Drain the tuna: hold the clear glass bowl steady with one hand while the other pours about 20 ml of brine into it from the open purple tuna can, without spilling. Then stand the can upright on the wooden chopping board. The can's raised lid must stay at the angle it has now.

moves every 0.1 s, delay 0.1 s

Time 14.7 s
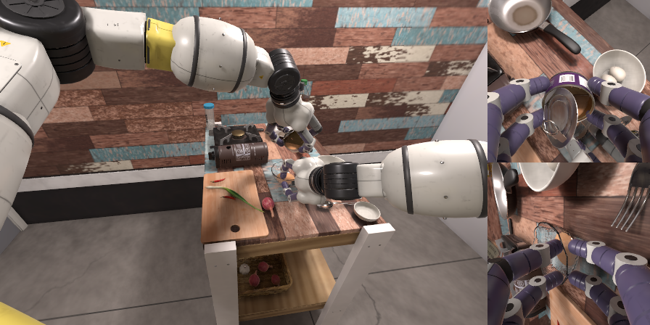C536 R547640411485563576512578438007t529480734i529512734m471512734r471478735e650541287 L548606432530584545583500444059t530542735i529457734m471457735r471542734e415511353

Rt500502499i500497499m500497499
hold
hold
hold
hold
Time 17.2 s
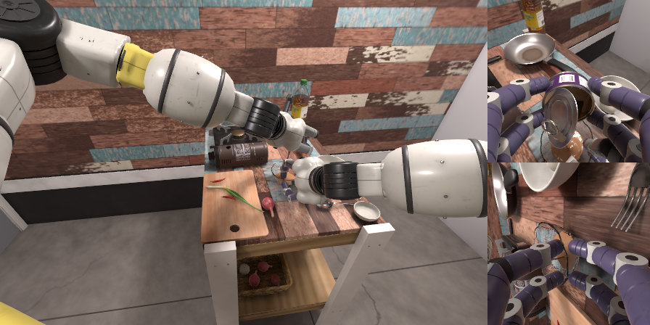C536 R546640411485563576512577438006t529480734i529512734m471512734r471479734e650541287 L548605432546554570583500445059t530542735i529457734m471457735r471542734e402513353

L499501498505500496500
L499501498504501497500
L499500499503501498500e497505502
L500500499502500499500
L500500500501500499500i501510498m501509498r501491498
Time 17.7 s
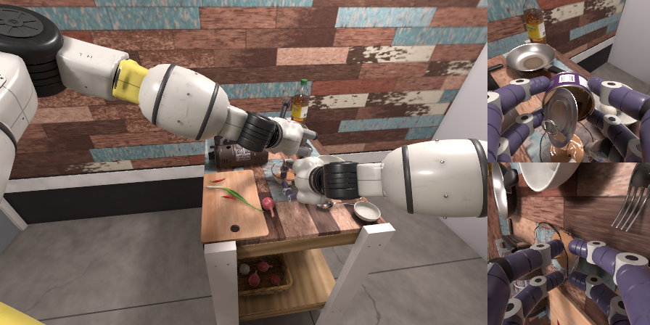C536 R547640411485563576512577438006t529480734i529512734m471512734r471479734e650541287 L548605431550546574583500444059t530542735i529457734m471457735r471542734e399518355

L500501500
hold
hold
hold
hold
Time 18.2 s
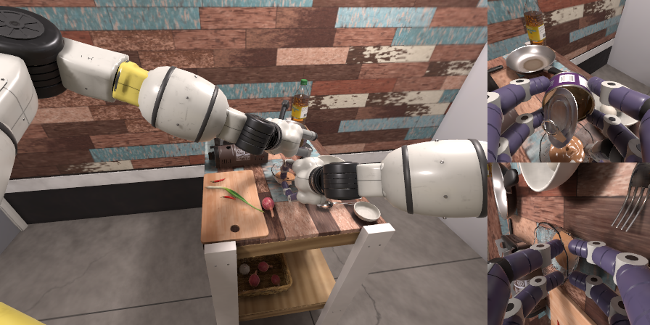C536 R547640411485563576512577438006t529480734i529512734m471512734r471479734e650541287 L547605431550545574583500444059t530542735i529457734m471457735r471542734e398519356

Li501510498m501509498r501491498
Li501510498m501509498r501491498
L500500500498500501500i501510498m501509498r501491498
L501500501497500502500i501510498m501509498r501491498
L502500503495500504500i501510498m501509498r501491498
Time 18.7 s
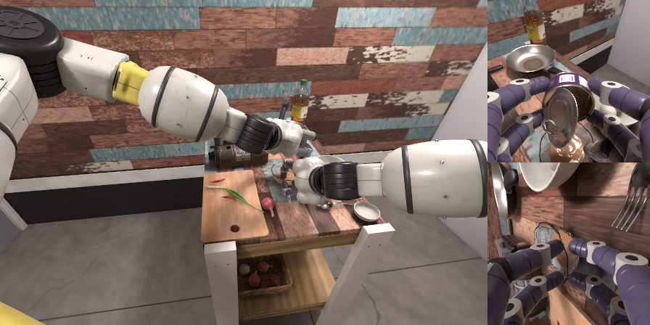C536 R547640411485563576512577438006t529480734i529512734m471512734r471479734e650541287 L547605431550546574583500444059t530542735i529457734m471457735r471542734e399519355

L502501504493500506500i501510498m501509498r501491498
L503499505490500507500i501510498m501509498r501491498
L503499505488499508500t499493498i501510498m501509498r501491498e518480491
L504499505487499509500i501510497m501509498r501491498e517489495
L503501505486500509500i501510497m501509498r501491498e518495498
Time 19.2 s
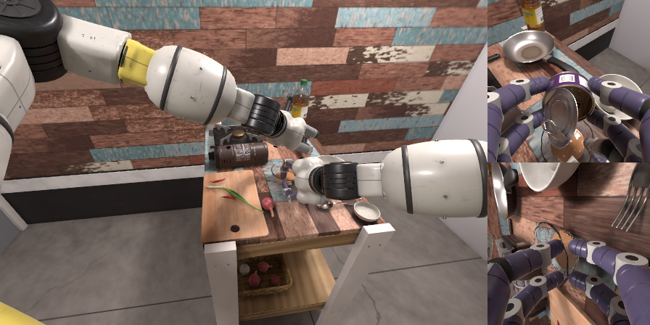C536 R547640411485563576512577438006t529480734i529512734m471512734r471479734e649541288 L549606433545560566583500444059t530542734i529457734m471457734r471542734e405510352

L504500505487500509500i501510498m501509498r501491498
L503500504488500508500i501510498m501509498r501491498
L501500501489499507500i501510498m501509498r501491498
L498500498491499506500i501510498m501509498r501491498
L497500495494500504500i501510498m501509498r501491498
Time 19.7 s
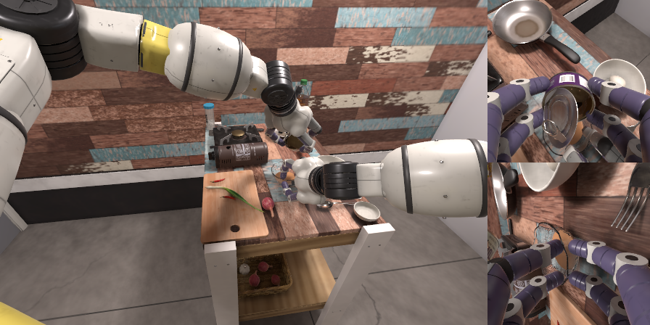C536 R546640411485563576512577438006t529480734i529512734m471512734r471479734e649541287 L549607434534579551583500444059t529542734i529457734m471457734r471542734e414510352

L498499495497500502500i501510498m501509498r501491498
Li501510498m501509498r501491498
L499500500500500501500i501510498m501509498r501491498
L500500500i501510498m501509498r501491498
Li501510498m501509498r501491498
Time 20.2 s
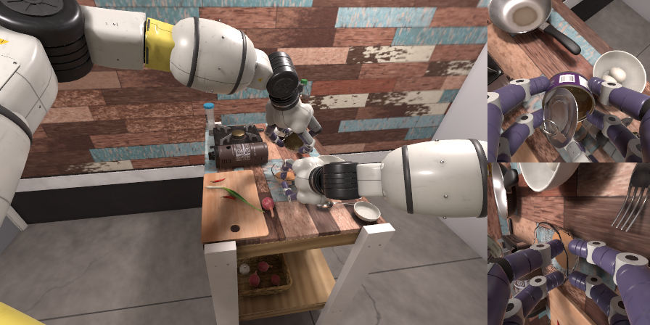C536 R547640411485563576512577438006t529480734i529512734m471512734r471479734e650541287 L548607432531583546583500444059t529542734i529457734m471457734r471542734e415510352

Li501510498m501509498r501491498
hold
hold
hold
hold
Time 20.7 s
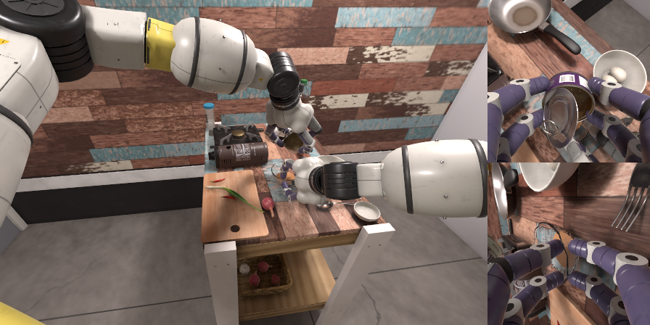C536 R547640411485563576512577438006t529480734i529512734m471512734r471479734e650541287 L548607432531583546583500444059t529542734i529457734m471457734r471542734e415510352

hold
hold
Ri500498499m500498499 L499499499499500500500
Rt500501500i500499500m500499500r500501500 L497493497497500501500
Rt500499500i500501500m500501500r500499500 L493486494495499503500
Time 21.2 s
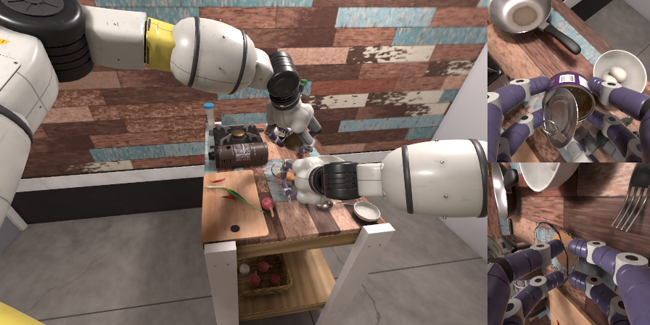C536 R547640411485563576512577438006t529480734i529512734m471512734r471479734e650541287 L548607432531584545583500444059t529542734i529457734m471457734r471542734e415510352

Rt500497500i500503500m500503500r500498500 L486482492493499505500e500492496
R500499500t500495500i500505500m500505500r500496500 L479483491490499507500e499493496
R500494498t500494500i500512500m500512500r500493500 L468488492487497508500
R501487494t500497500r500496500 L459495492483495510500
R504479487r500499500e508484490 L453504492480494512500
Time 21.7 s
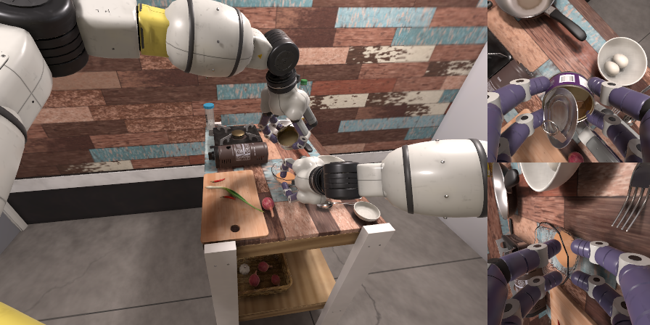C536 R546639411485563576512578438018t529475734i529518734m471518734r471475734e650541287 L539600428522591534584500446059t529542734i529457734m471457734r471542734e413508351

R507475481e512478485 L451510492478493513500
R515470475r500501500e520475477 L452518492476492514500
R523469470e526474470 L455525493476492514500
R533469473i500501500e530475464 L460534493478492513500
R539470479e531477461 L463541494480492512500
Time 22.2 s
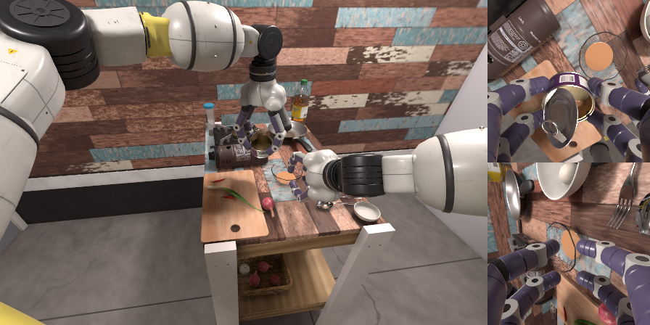C536 R552626400485562577512578439026t529474734i529525734m471525734r471474734e658531278 L514606422502600499590497457059t529542734i529457734m471457734r471542734e416516355

R539476489e526481465 L470547495485493509500
R535480496e519484472 L477549496490495507500
R526487500e513489480 L484547497494497504500
R519490501e508492487 L490541498497498503500
R510496501e503496494 L495530499
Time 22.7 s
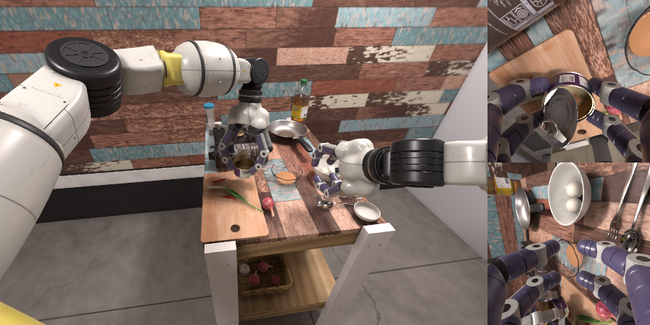C536 R570614394485562577512578439026t529474734i529526734m471525734r471474734e671523262 L499628419492596475594499467059t529542734i529457734m471457734r471542734e420532361

Re501497498 L498522499
L500512500
L500507500
R500501499
hold
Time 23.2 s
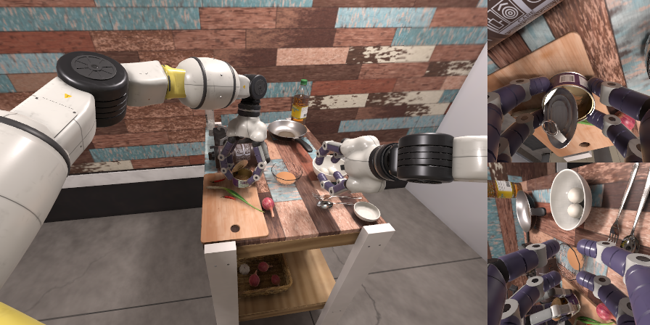C536 R572613395485563576512578438026t529474734i529526734m471525734r471474734e672522260 L498639418491596474595500467059t529542734i529457734m471457734r471542734e420537362

hold
hold
hold
hold
L500502500
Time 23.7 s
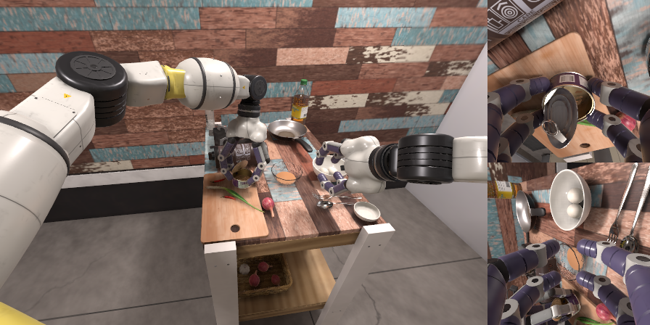C536 R572613394485563576512578438026t529474734i529526734m471525734r471474734e672522260 L498639418491596474595500467059t529542734i529457734m471457734r471542734e420537362

L500504500
L500506500
L500506500
L500505500
L500500500
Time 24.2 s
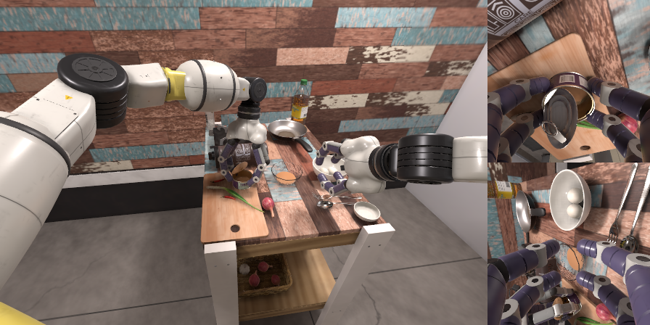C536 R572613394485563576512578438026t529474734i529526734m471525734r471474734e672522260 L498641418491596474595500467059t529542734i529457734m471457735r471542734e420538362

hold
L500500500
hold
hold
hold
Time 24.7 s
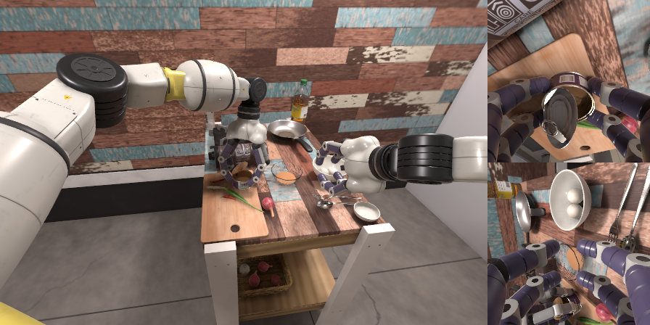C536 R572613395485563576512578438026t529474734i529526734m471525734r471474734e672522260 L498641418491596474595500467059t529542734i529457734m471457734r471542734e420538362

Lt500495499i501508498m501508498r501493498
Lt500498500i500503500m500503500r500497500
Lt500501500i500499500m500499500r500501500
Lt500503500i500497500m500497500r500503500
Lt500505500i500495500m500495500r500505500
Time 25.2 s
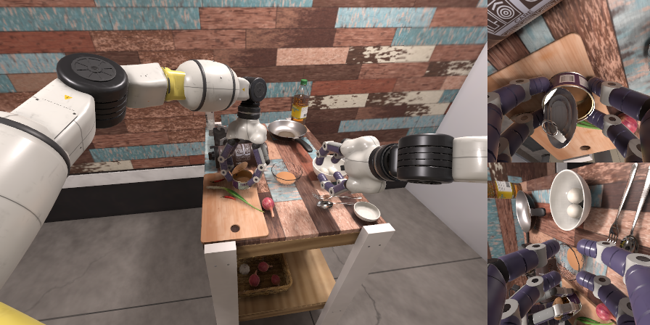C536 R572613394485563576512578438026t529474734i529526734m471525734r471474734e672522260 L498641418491596474595500467061t529543735i529456735m471456735r471543735e420538362

Lt500514500i500486500m500487500r500514500
Lt500512500i500489500m500489500r500512500
Lt500507500m500493500r500507500
Lr500502500
hold
